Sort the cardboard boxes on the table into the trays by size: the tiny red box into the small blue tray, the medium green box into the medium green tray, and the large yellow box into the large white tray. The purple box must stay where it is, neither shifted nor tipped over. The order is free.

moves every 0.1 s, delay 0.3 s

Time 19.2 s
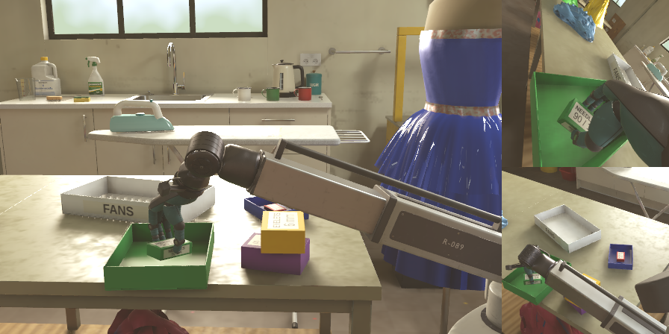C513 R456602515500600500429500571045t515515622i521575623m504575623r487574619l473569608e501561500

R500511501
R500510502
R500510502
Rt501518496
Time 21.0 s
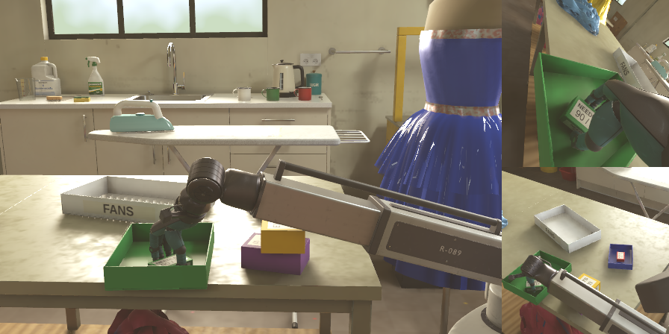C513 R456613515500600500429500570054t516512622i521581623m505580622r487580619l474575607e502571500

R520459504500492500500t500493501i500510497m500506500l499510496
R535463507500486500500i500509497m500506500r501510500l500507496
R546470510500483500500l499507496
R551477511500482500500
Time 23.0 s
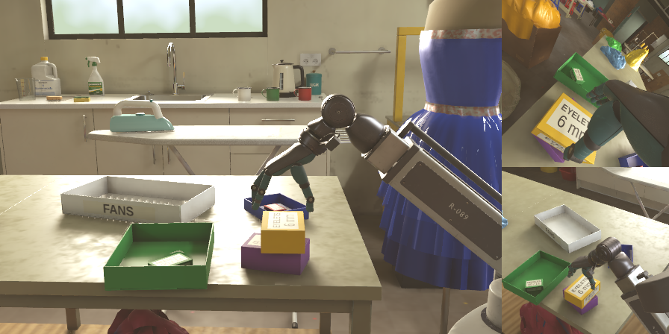C513 R516584524499600500400499507093t515490622i521604619m504605623r488606619l471602598e563551523

R500519502
R500514502
R500509501
R500504501
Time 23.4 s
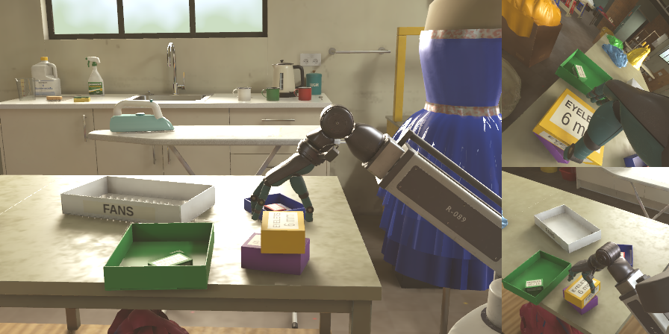C513 R516591524500600500400500507093t515490622i521604619m504605623r488606619l471602598e563556524

hold
hold
R500500501t500502500i500498501m500497500r500498500l500499501
Rt500505500i500495501m500494500r500494500l500496502
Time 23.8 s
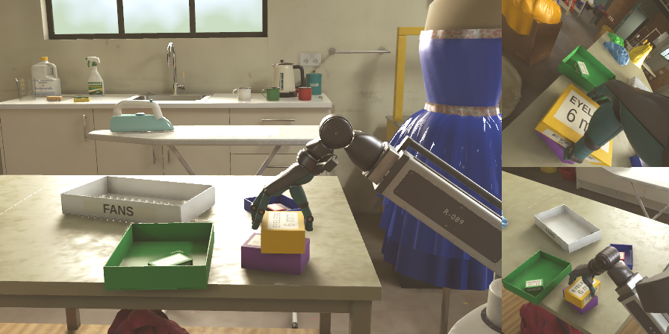C513 R516595524500600499400500508093t515490622i521604619m504605623r488606619l471602598e564560524

Rt500509500i500492502m500491500r500491500l501494503
Rt500510500i500491503m500494501r500490500l501492504
Rt500499500i500504499m500494500r500496500
Rt500503501i500483503m500499500r500501500l500495502
Rt500514501i500477503m500497500r499500500l500494502
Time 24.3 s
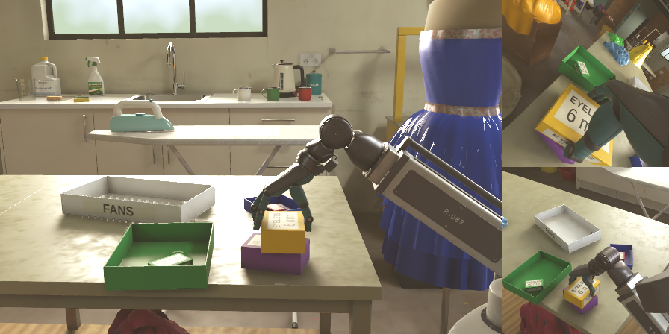C513 R516596524500600499400500508091t515493622i521600620m504599623r488600620l472598600e564560523

Rt501526501i499473503m500496500r500498500l500501500
Rt501532500m500493500l500504498
Ri499480501m500495500r500497500
Rt502530500m500497500r500497500l499500500
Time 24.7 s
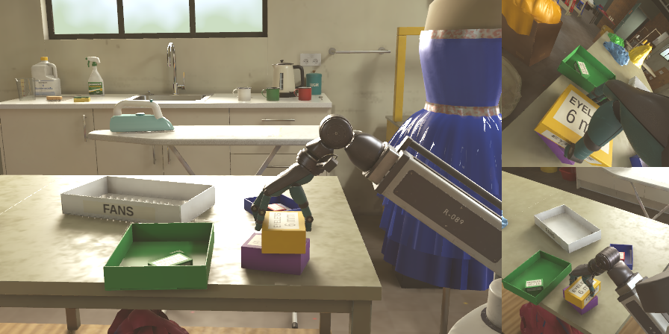C513 R516595524500600499400500508088t515492622i521595621m504595623r488598620l472592603e564560524

Rl500499500
hold
Rr500498500l500502499
R500497502500500500500l499504498
R500492502e500492500
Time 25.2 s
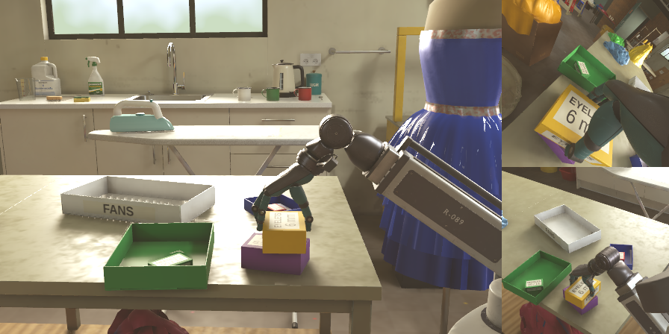C513 R516595524500600499400501508085t515493622i521594621m504593623r487594620l472594602e564560523

R500485501r500497500l500504498e500485499
R500478501e500479499
R500473501e499474500
R500469501e499471500
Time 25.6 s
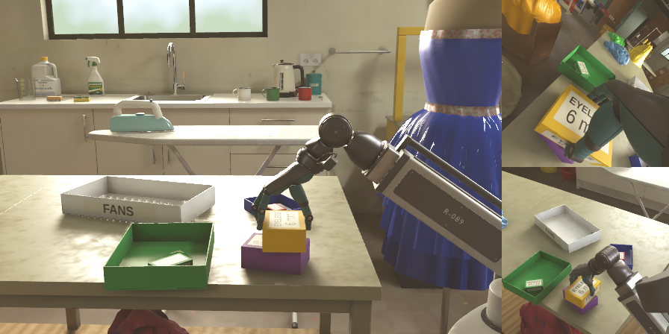C513 R516594525501600499400501508085t515493622i521594621m504593623r488593619l472597600e563559524

R500473501e499474500
R500476502e499477499
R500479502e500479500
R500480501e500480500
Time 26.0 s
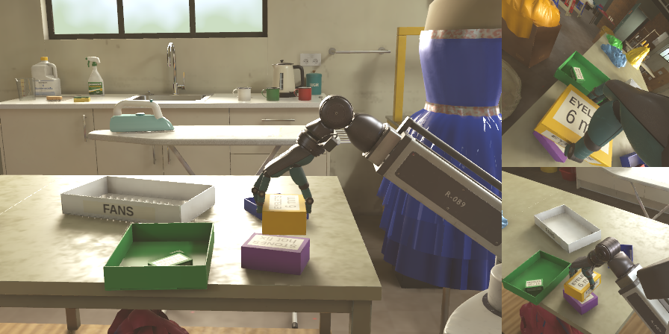C513 R516584524501600499400501508085t515493622i521593622m504593623r487593619l472600599e563548523

R500479501e500479499
R500479501t502529501i499482502r500497500l500501500e500479500
R501480502e500480500
R500479502e500479500
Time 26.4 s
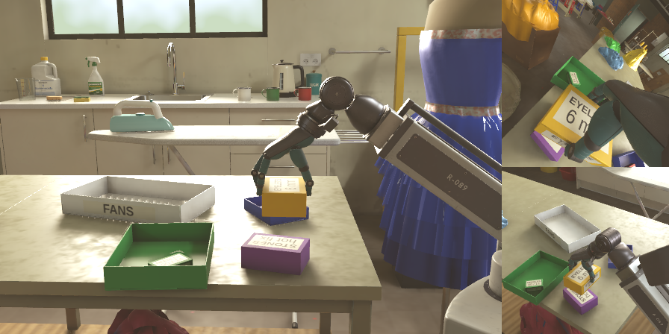C513 R516575524501600499400501508085t515493622i521593622m504593623r487593619l472600599e563540524

R500477502e499478500
R500479501e499479499
R500479501e500479499
R500478501e499478500
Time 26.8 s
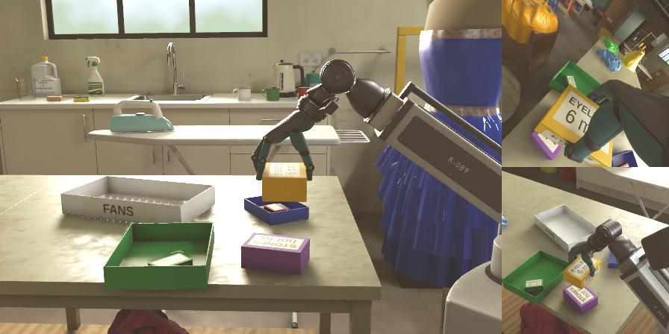C513 R516566524501600499400501508086t515493622i521595622m504593623r487593619l472601599e564531524

R500477502e500477500
R500479502e500479500
R500485502t500530500r500496501l500499501e500484500
R500491501
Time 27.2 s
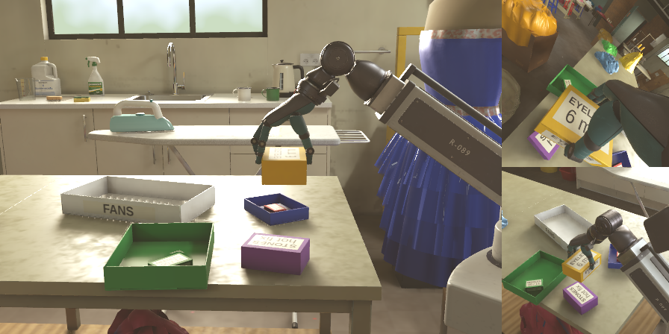C513 R516558524501600499400501508086t515493622i521595622m504593623r487592619l472601599e563522523

hold
Rr501498500l500499501
hold
hold
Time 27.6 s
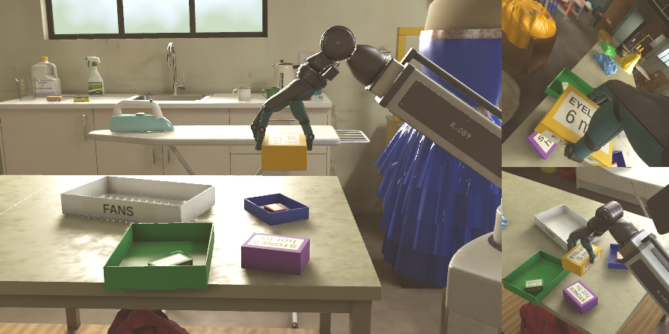C513 R516551524500600499400500508086t515493622i521595622m504593623r487593620l472600599e564516524

hold
R493502511
R485505522
R477510533500502500500
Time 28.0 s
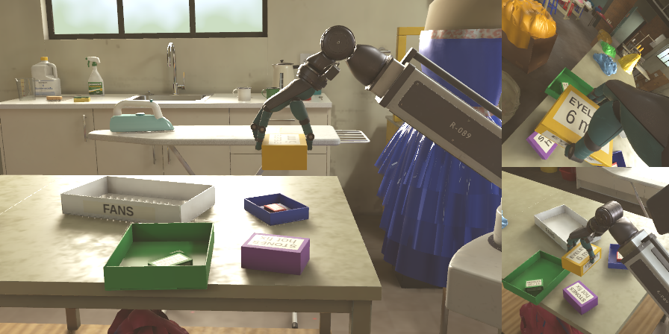C513 R516551524501600499400501508086t514493622i521595622m504593623r488593619l472599600e564516523

R471512539500503500500
R469514542501504500500
R468513543501504500500t502530501i499481502r500497501l500499501
R468513543501504501500
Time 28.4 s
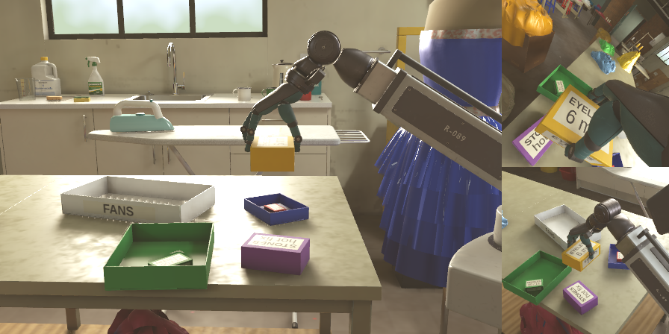C513 R509555534501600499400501509086t514493622i521595622m504593623r488593619l472599600e558517529

R468514544500504501500
R468514544500504501500
R468514543501505501500i499482502r500499500l500499501
R468514543501505501500
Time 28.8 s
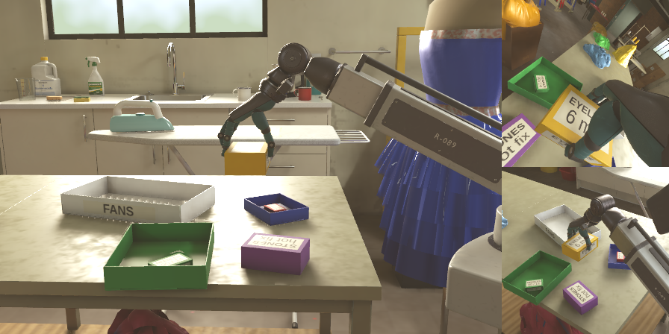C513 R496561551501600500401501514086t515493622i521595622m504593623r488593620l472598600e546521543

R468514543501504500500
R467514543501504500500
R467514543501504501500
R468514543500504501500
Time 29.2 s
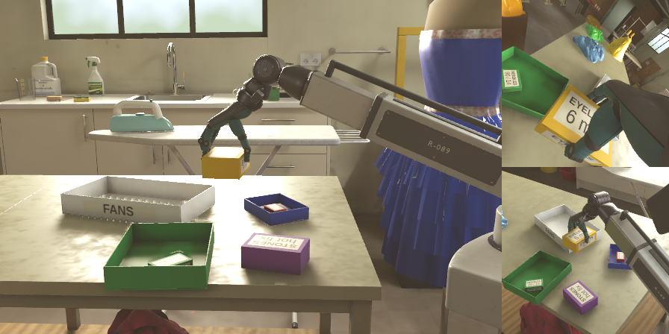C513 R482567569501600499402501520086t515493622i521595621m504593623r487593620l472597601e533526556

R468514543500504501500
R468513543501505501500
R468514543501505501500
R468514542501504500500
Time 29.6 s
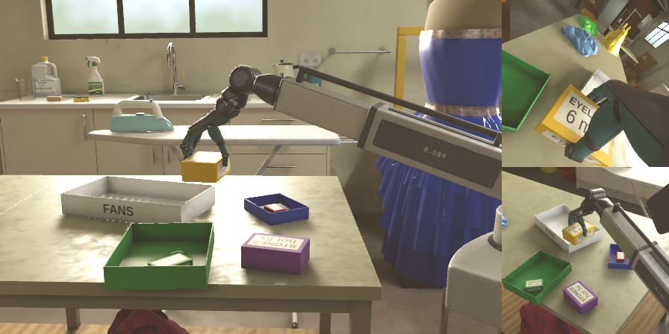C513 R469573586501600499403501525086t515493622i521595621m504593623r487593620l472597601e519530571

R468515542501504500500
R469516541501504501500
R472518537500504501500
R479519529
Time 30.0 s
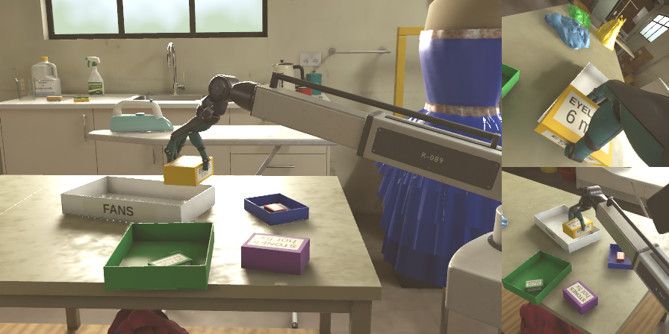C513 R456580604502600500405502531086t515493622i521595621m504593623r487593620l472597601e505535585

R486518519
R494510509
hold
R501499500
